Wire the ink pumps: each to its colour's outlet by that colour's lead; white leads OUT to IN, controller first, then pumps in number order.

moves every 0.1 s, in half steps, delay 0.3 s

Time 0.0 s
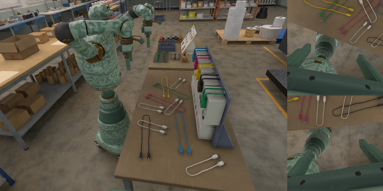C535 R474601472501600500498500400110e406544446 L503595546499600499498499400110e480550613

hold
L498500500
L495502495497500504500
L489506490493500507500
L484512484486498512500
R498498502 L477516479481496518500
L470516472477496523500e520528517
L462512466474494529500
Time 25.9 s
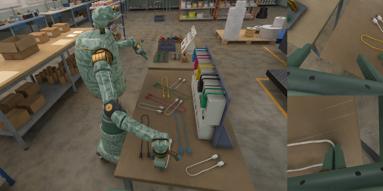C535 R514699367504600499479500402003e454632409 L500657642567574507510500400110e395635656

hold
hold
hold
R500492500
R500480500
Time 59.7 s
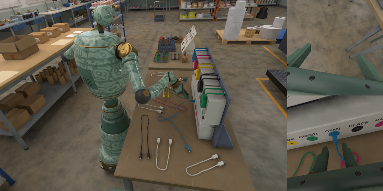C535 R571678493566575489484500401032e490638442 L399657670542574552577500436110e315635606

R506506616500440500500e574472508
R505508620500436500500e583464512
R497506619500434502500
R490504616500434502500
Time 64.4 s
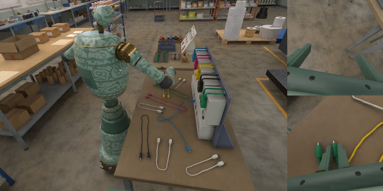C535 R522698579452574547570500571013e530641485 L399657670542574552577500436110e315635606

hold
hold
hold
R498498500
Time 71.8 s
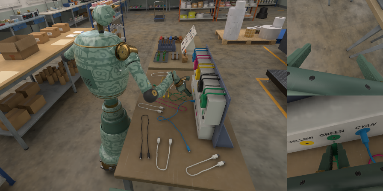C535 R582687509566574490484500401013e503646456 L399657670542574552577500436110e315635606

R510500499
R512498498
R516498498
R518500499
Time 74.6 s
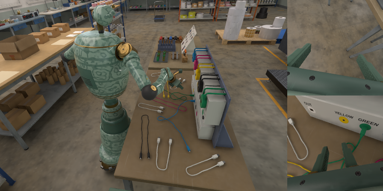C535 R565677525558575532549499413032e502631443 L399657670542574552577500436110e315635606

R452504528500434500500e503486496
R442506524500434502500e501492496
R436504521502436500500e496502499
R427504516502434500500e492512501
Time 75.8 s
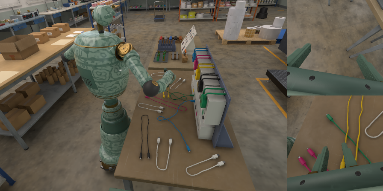C535 R525681537478575563594499534032e504623440 L399657670542574552577500436110e315635606

R432530484500452500500
R457546488498470500500
R481554493498486500500
R494542497
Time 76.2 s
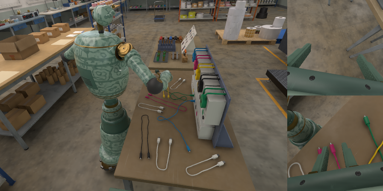C535 R507684534452574547571500571032e510620442 L399657670542574552577500436110e315635606

R498522498
R500508498500500500500
hold
hold
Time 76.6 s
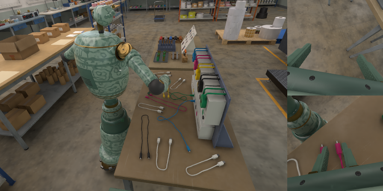C535 R503693533448574542563500578032e512624445 L399657670542574552577500436110e315635606

hold
R499502504
R499504508500498500500
R499510510500496500500
R499518510500496500500
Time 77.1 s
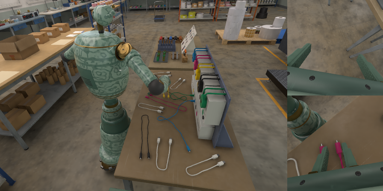C535 R503693533448574542563500578032e512625446 L399657670542574552577500436110e315635606

R499520506
R500518502
R500514500
R500508500
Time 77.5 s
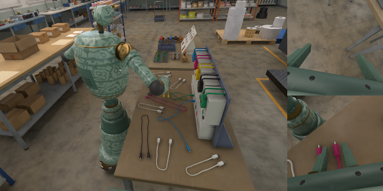C535 R502696535447574541561500579032e513627448 L399657670542574552577500436110e315635606

hold
hold
R500500500500500500468
hold
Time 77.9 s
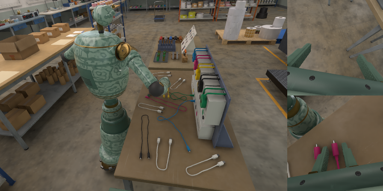C535 R502699535447574541561500579032e512630449 L399657670542574552577500436110e315635606

hold
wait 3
R500494498
R500484498
R500464500
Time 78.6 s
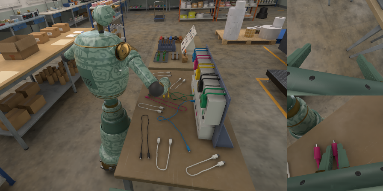C535 R503699535447574541561500579013e512630449 L399657670542574552577500436110e315635606

R500446498500504500500
R510446489500516500500
R519456478502530500500
R531472464502546502500e405502444
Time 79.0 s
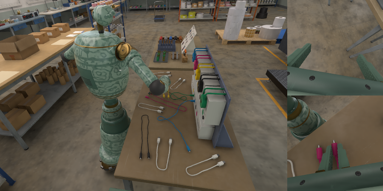C535 R503694535447574541561500579013e513627448 L399657670542574552577500436110e315635606

R543486452500560500500e356534445
R550494442500568500500e334550462
R551496439500570500500e334556489
R551498439498570500500e345560513
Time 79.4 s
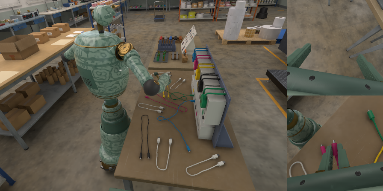C535 R508686529459574553579500561013e505621439 L399657670542574552577500436110e315635606

R551498439498570500500e365552527
R553498439500568500500e384548538
R553498437500568500500e406536539
R552500435498570500500e423522534
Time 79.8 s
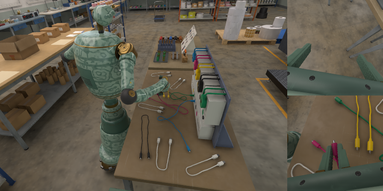C535 R519685517489574566599500516013e472632436 L398657670542574552577500436110e315635606

R552498433498570500500e437514530
R552498431500570500500
R552498431500570498500
R552498429498570498500
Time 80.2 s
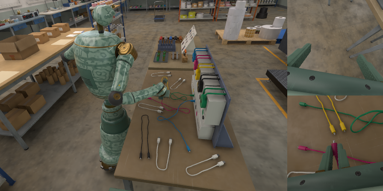C535 R530684503521575563595500468013e452639442 L399657670542574552577500436110e315635606

R551496426498570500500e477532537
R548496428500570500500e488538543
R547496426500570500500e498542544
R547496426498570500500e510546546
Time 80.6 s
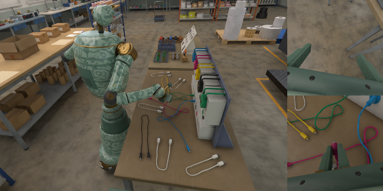C535 R540683488549575545568500427013e443642448 L398657670542574552577500436110e315635606

R545498426498570500500e521544537
R545498427500566500500e534542533
R546500432500562500500e548544535
R554506445498548500500
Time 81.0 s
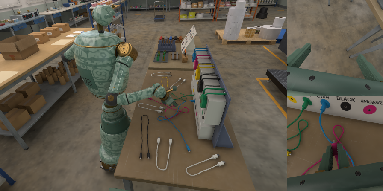C535 R550682473564575517526500403013e443650456 L398657670542574552577500436110e315635606

R560514460498530500500
R564520475498516500500
R561522484500506500500
R543516494
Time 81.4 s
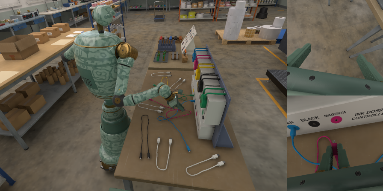C535 R560683460566575492488500401013e452658462 L398657670542574552577500436110e315635606

R524510499
R508504499
R502500500
hold
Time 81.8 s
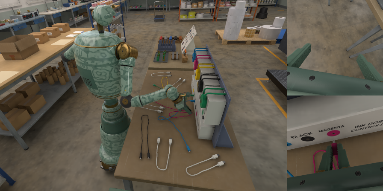C535 R571686457566575489484500401013e464660463 L399657670542574552577500436110e315635606

hold
R502500498
R505500497
R509500495
R510500497
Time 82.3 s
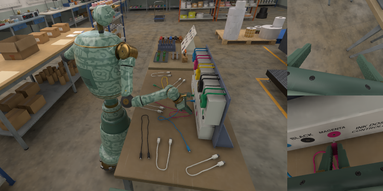C535 R572687457566575489484500401013e465660463 L399657670542574552577500436110e315635606

R510500499
R510500499
R510500497
R510500497
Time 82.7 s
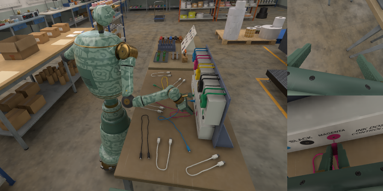C535 R573687457566575489484500401013e466660463 L399657670542574552577500436110e315635606

R510498497
R510498499
R512498498
R514498498
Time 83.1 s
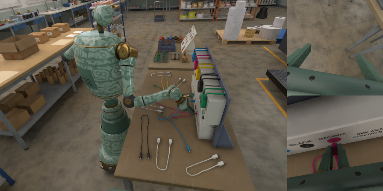C535 R575687456565575489484500401013e469660462 L399657670542574552577500436110e315635606

R514498500
R516498498
R518498499499500496500
R520498499
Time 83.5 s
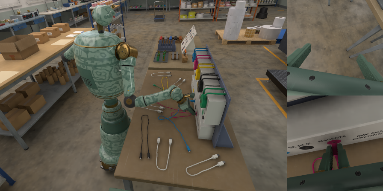C535 R576687456565575489483500401013e470660462 L398657670543574552577500436110e315635606

R520498499
R504502499500500500500
R504500501500500498500
hold
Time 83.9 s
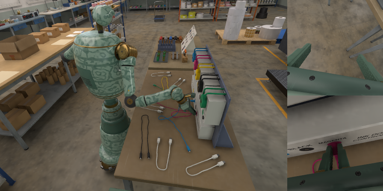C535 R577687456565575489483500401013e472660462 L398658670543574552577500436110e315635606

hold
hold
hold
R506500501500500498519
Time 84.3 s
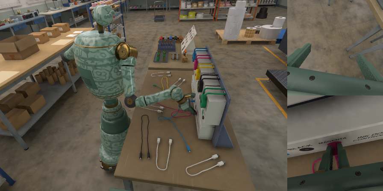C535 R577687456565575488483500401013e471660462 L398657670542574552577500436110e315635606

R504500501500500500500
R498498500
R490490501
R475476503
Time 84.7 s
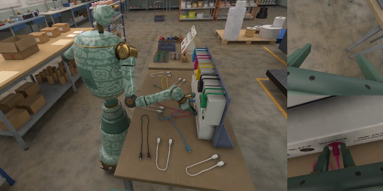C535 R578687456565575489483500401032e472660462 L398657670542574552577500436110e315635606

R461464507
R438460509
R418462511500502500500
R404470493500512500500
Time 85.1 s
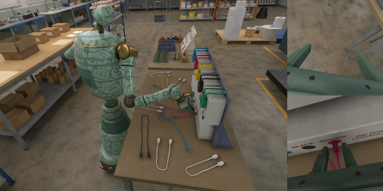C535 R575684456565575488483499401032e470660462 L399657670542574552577500436110e315635606

R403482468500522500500
R412494435500534500500
R420504408500546500500
R420508394500552500500
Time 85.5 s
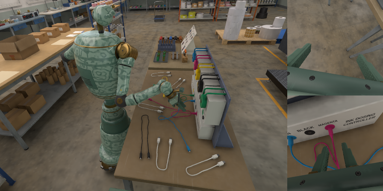C535 R557677456564575485478499403032e456658462 L398657670542574552577500436110e315635606

R418510394500554500500
R416508395500556500500
R413508399500556500500
R409510400498554500500e471486504
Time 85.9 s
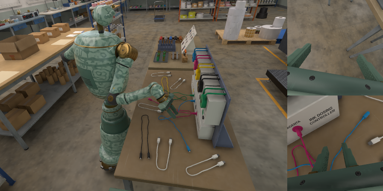C535 R540677437556575465448500415032e442657467 L399657670542574552577500436110e315635606

R405512402498554502500e464472485
R404510404498554500500e470470482
R402508407498556500500e485484494
R401508411498556500500e491488493
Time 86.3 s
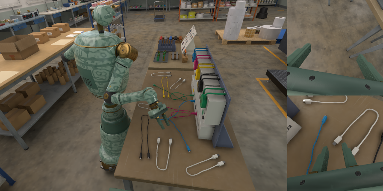C535 R522679416539575446419500441032e436656470 L399658670542574552577500436110e315635606

R403510418500554500500e497494492
R409518427500550500500e503500496
R423530443500542502500
R452546465498526502500
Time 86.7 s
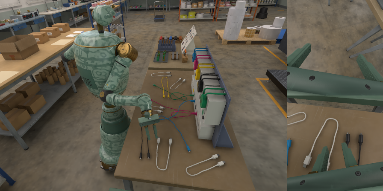C535 R501681397515574435403500477032e431651468 L399658670542574552577500436110e315635606

R480554485498512502500
R494544497
R500526500500500500500
hold
